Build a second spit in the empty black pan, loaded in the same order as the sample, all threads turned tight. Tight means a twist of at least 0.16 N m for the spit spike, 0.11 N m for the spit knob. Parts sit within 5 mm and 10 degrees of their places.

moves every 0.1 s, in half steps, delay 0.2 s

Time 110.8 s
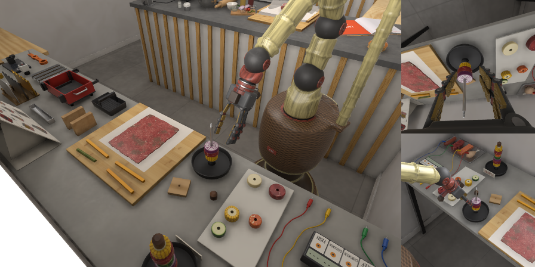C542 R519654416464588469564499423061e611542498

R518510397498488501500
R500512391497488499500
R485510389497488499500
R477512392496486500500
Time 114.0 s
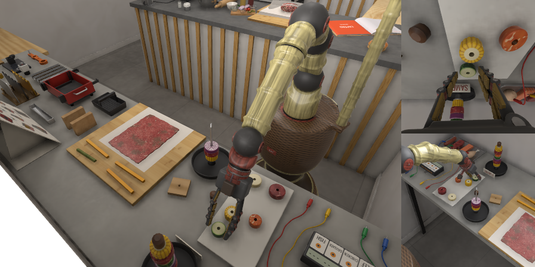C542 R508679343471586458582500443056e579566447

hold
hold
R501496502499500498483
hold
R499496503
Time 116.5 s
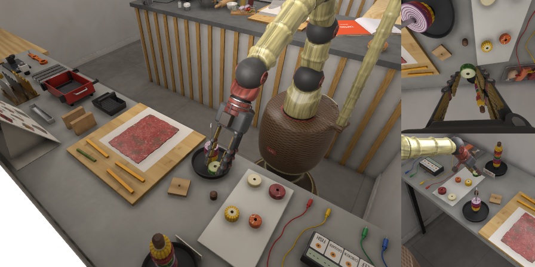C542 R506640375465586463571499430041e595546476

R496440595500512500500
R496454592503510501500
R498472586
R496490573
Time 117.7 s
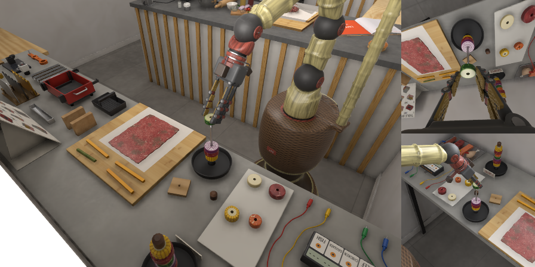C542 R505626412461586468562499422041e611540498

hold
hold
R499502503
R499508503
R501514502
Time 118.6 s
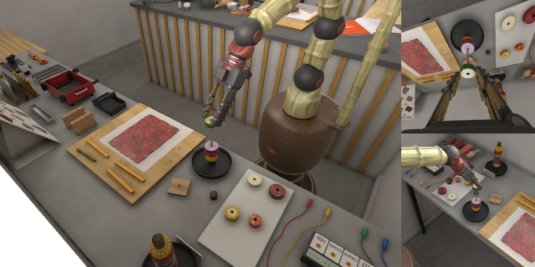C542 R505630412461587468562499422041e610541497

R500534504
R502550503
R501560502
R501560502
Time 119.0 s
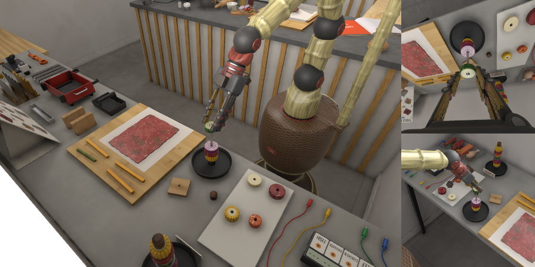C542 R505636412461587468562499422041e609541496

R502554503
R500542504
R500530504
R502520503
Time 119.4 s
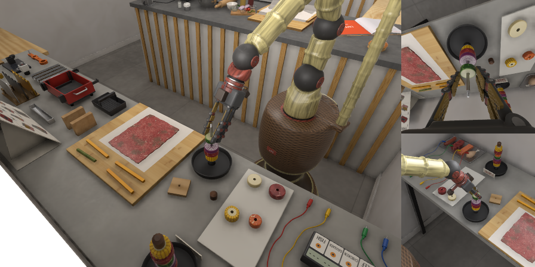C542 R505650412461587468562499422041e604543492

R501510502
R501502502
hold
hold
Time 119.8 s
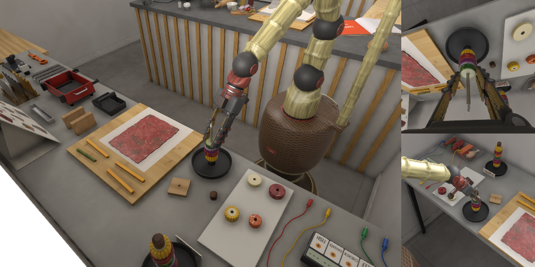C542 R505655412461586468562499422041e603544491

R499498503500500500511
hold
hold
R500496504
hold
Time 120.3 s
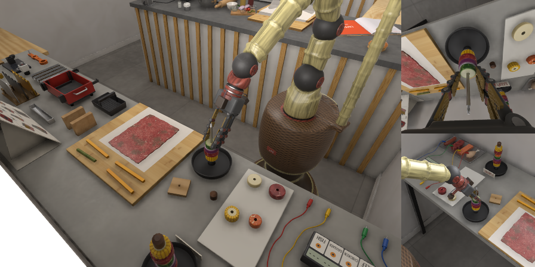C542 R505655412461587468562500422041e603544491

hold
R502496503
R511492510
R521488518
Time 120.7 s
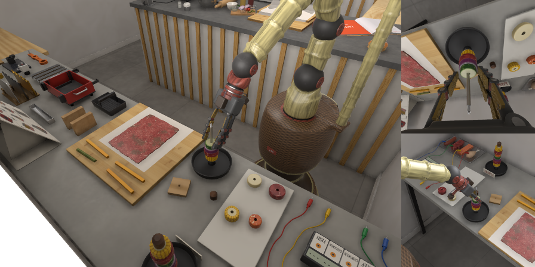C542 R505655412461587469562500422052e603544491

R536480532
R548474536
R550474523500496500500
R543482497500494500500
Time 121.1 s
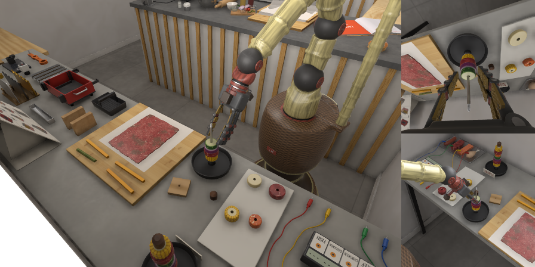C542 R511652416461586468562500422052e608543495

R534490460499490498500
R530494427499486498500
R531498407500484500500
R533500399500482500500
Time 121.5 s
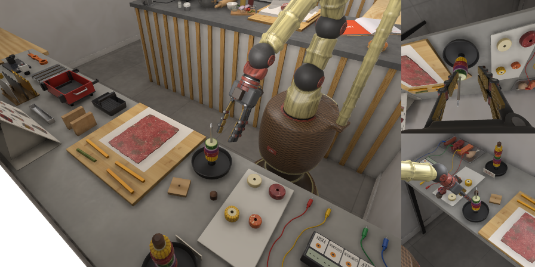C542 R520649410463586465568499426052e613542498

R536504395499480498500
R534510396497480499500
R535518398497482499500
R534524401497482499500
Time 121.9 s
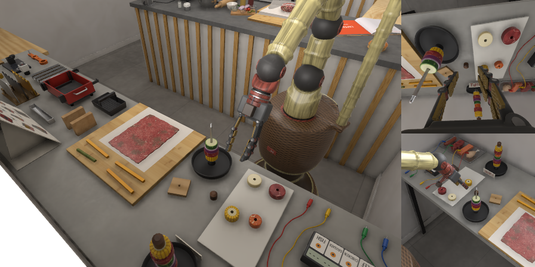C542 R527651387468587461577500436052e606543488

R533532402497480499500
R531536403497482499500
R527536412498484501500
R524536426498486501500
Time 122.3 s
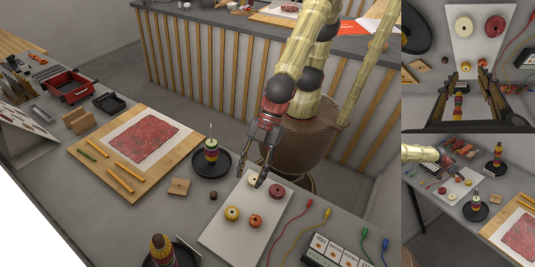C542 R534658365474587458584499446052e600548474

R516538447497490499500
R508536467497494499500
R502526485497496499500
R502514496
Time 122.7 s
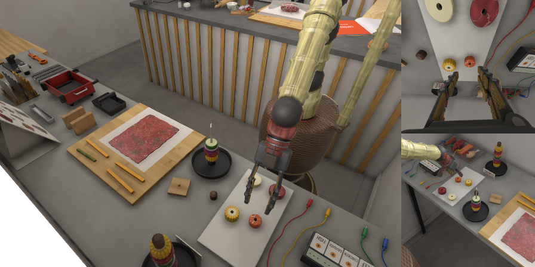C542 R538667353477587456588500453052e596552463

R501506502
hold
hold
hold
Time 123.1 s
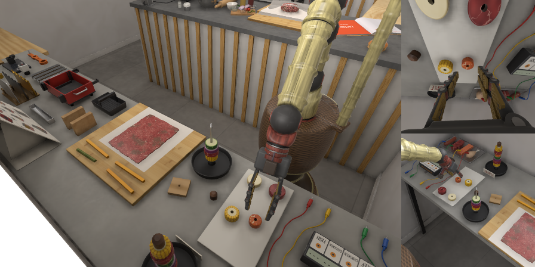C542 R538669352477586455588499453052e596553462

hold
R497506499500500500497
R496518498
R497530495
R496530493498500501500
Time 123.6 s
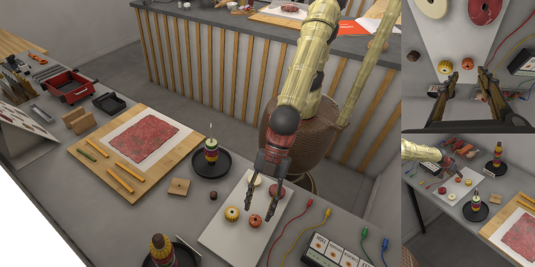C542 R538672351477586455588499453052e595554460

R497528495
R498522497
R499514498
R501508502
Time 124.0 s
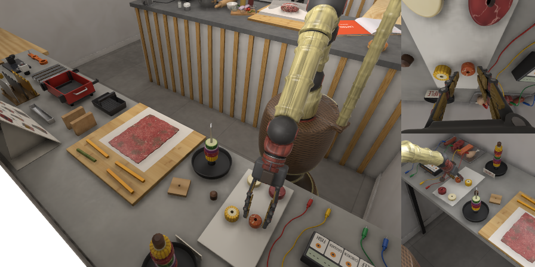C542 R537678349477586455588499453049e593557457

R499502503
R499498503
hold
hold
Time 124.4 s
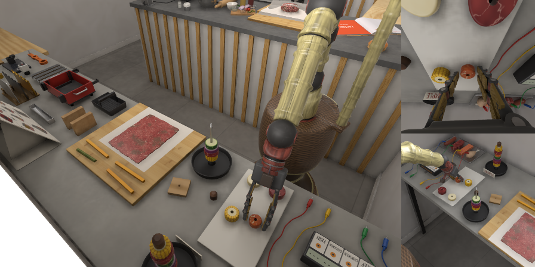C542 R537680349477586455588499453049e592558455

R502496503500500500484
hold
R499496503
hold
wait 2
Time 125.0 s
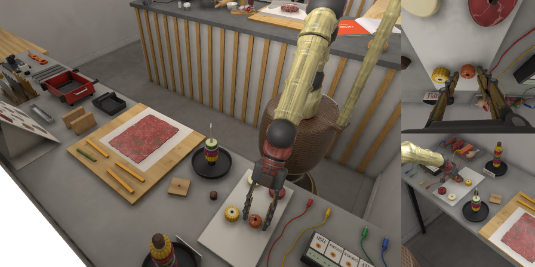C542 R537680349477586455588499453047e592558455

hold
hold
hold
hold
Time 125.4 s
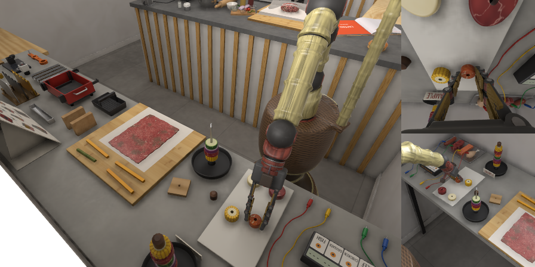C542 R537680349477586455588499453037e592558455

R501490502
R502476503
R500454504
R498430508
R489414521500504500500
R478412544500510500500
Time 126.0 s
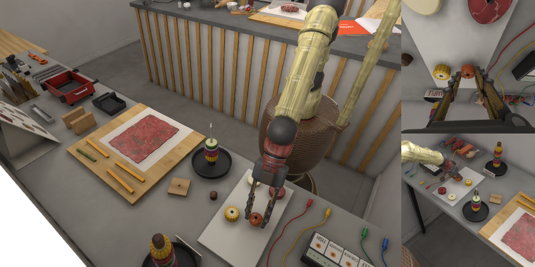C542 R537676349477586455588499453037e594556457

R469420564500514500500
R462424576500518500500
R459428582502520499500
R458430583502520499500
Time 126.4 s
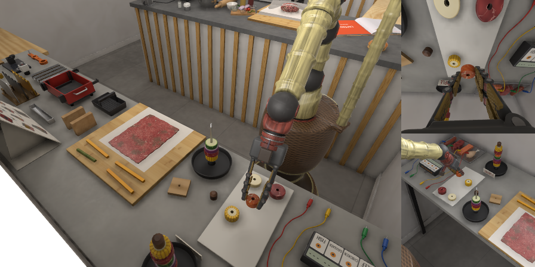C542 R532656359474586456585499447037e599548472

R458430583500520500500
R458428583501520502500
R458428583503520501500
R458428583503522501500
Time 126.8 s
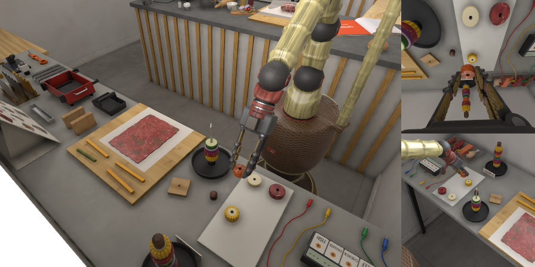C542 R524644374469586459577498437037e602544481

R457434586502520499500
R457442586502516499500
R458454583501512502500
R461472581501508502500
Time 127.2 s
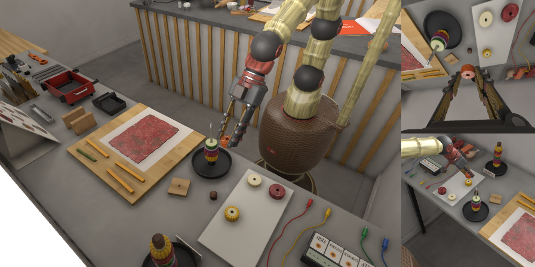C542 R515629392463586465567499426037e607541491

R468488570
R475502554
R484510534
R492512517
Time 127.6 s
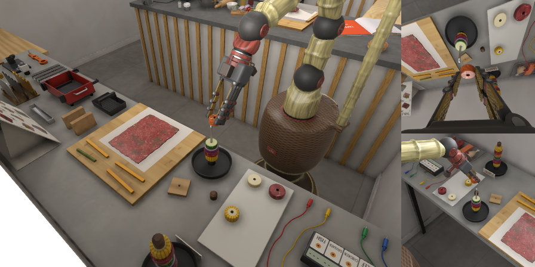C542 R507623408461586467563499423037e611540497

R497508507500502500500
R499504503500502500500
R502500503
R502498503
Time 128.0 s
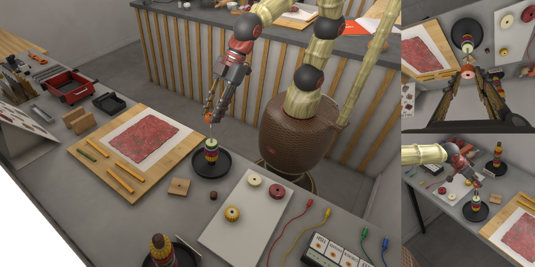C542 R504626412461586467563499422037e611540498

hold
hold
R501504502
R502510503
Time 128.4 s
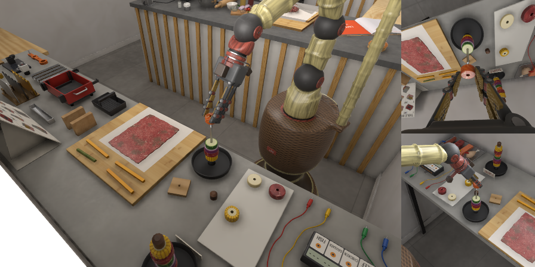C542 R505626412461586468562499422037e611540498

R502516503
R502518503
R499520503
R499520503
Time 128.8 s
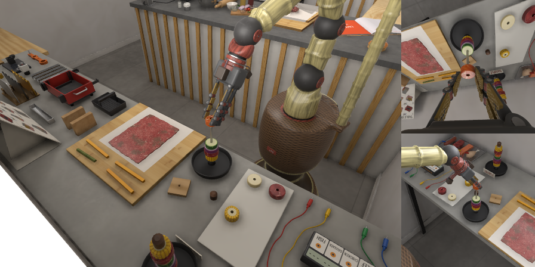C542 R505630412461586468562499422037e610541497

R499528503
R502540503
R502552503
R501556502e478502483
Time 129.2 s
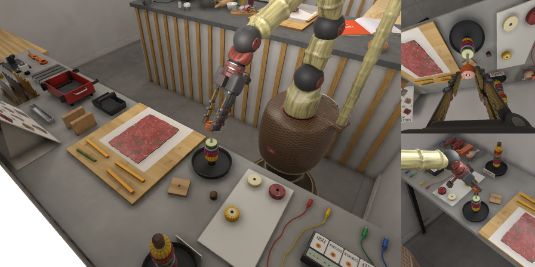C542 R505636412461586468562499422037e609541496

R499550503e478502483
R500540504e483504487
R502526503e487506491
R502512503e490504492
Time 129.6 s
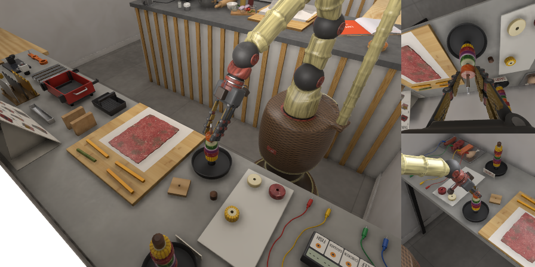C542 R505647412461586468562499422037e605542493

R502504503e492502495
Re493502497
hold
R499496503
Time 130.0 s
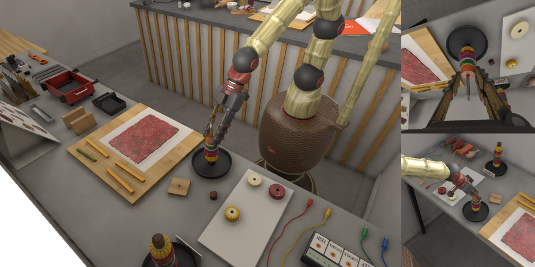C542 R505651412461586468562499422037e604542492

R499496503500500500528
hold
hold
hold
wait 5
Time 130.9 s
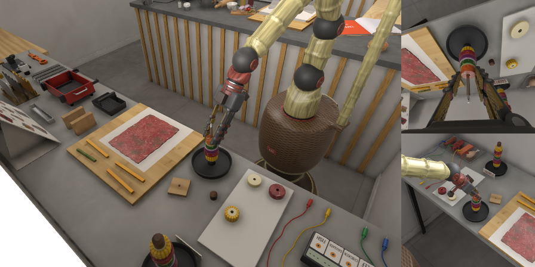C542 R505651412461586468562499422038e604543492

hold
hold
hold
R502496503
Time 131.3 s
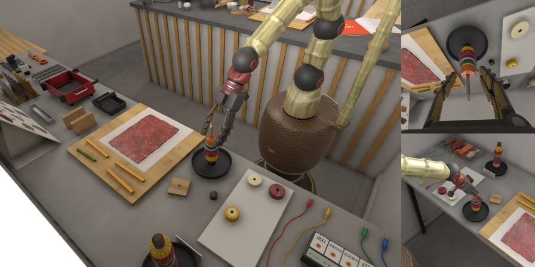C542 R505650412461586468562499422065e604543492

R511492510
R522488519
R537480533
R551474539
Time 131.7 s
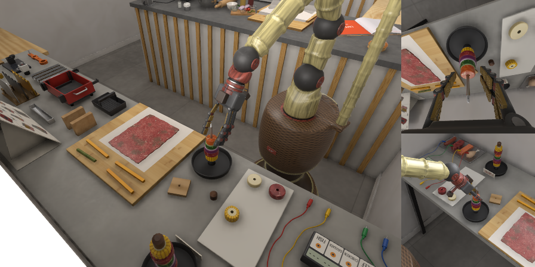C542 R506650413461586468562499422065e605542493

R559480527500496500500
R560492502502490499500
R564510470501484497500
R568524443501480497500
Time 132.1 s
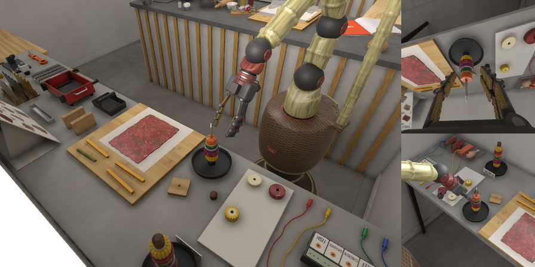C542 R517646419461586467564499423065e615541501

R574530430502478499500
R577528428502476499500
R580528428501476497500
R580528428501476497500
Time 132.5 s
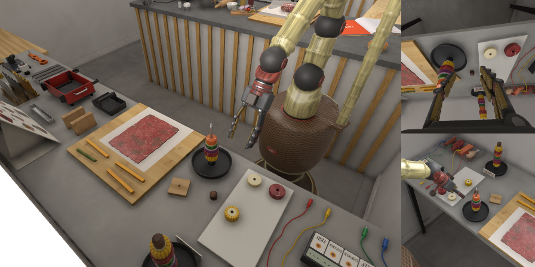C542 R532652406467587463574500433065e616541501

R580530428501474497500
R579530427499474498500
R572530434498478497500
R561530443498482497500
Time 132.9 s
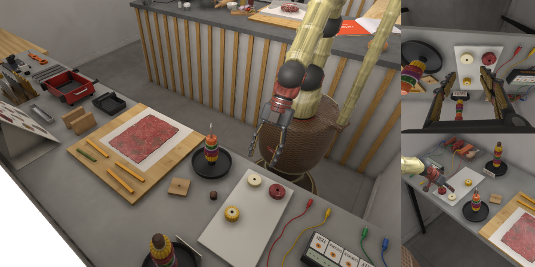C542 R549659391474588460585501447065e613542496

R543532459499486498500
R527534471499490498500
R512526485499494498500
R504516495
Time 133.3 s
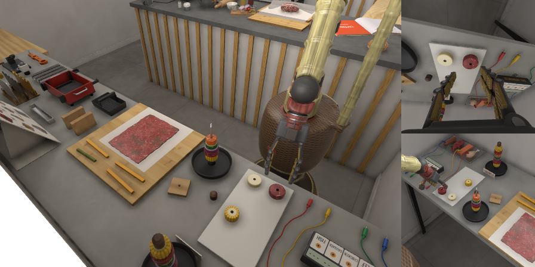C542 R561667379480588457591500458065e610544486

hold
R501500502
R501498502
hold
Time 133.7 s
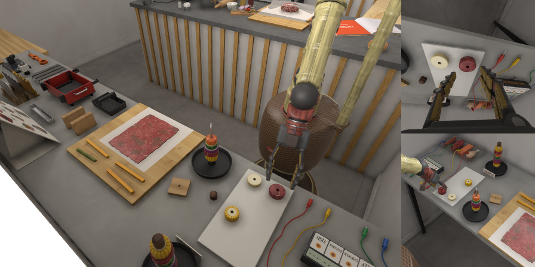C542 R561670378481588457591499459065e609545484

hold
R498506501
R496518498
R494528494
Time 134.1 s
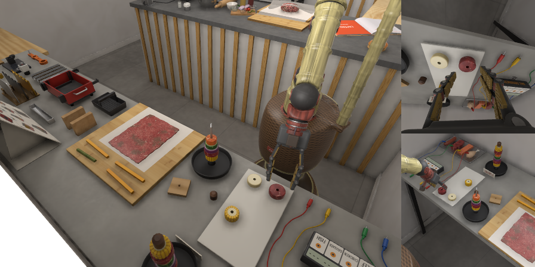C542 R561670378481588457591499459065e609545483

R495530492
R497526495
R499522498
R497514499
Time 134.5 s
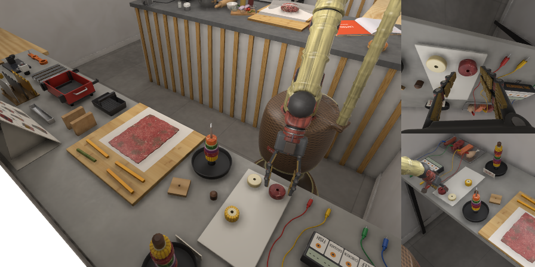C542 R560677376481588457591499459065e607547479

R498508501
hold
hold
hold
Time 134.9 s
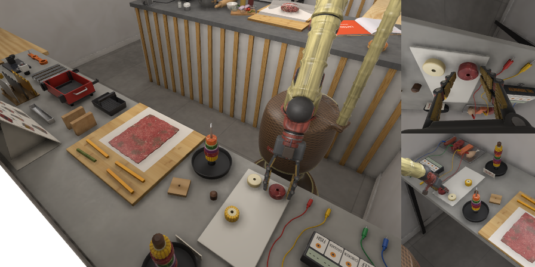C542 R560680376481588457591499459065e605548476

R501496502500500500484
hold
hold
hold
hold
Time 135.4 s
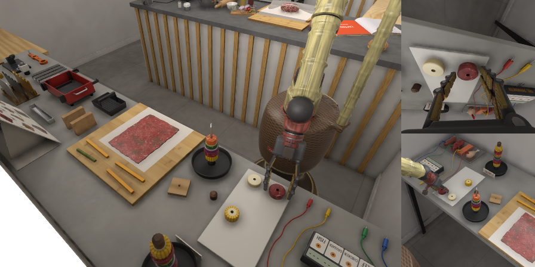C542 R560680376481588457591499459061e605548476

hold
hold
hold
R499490503
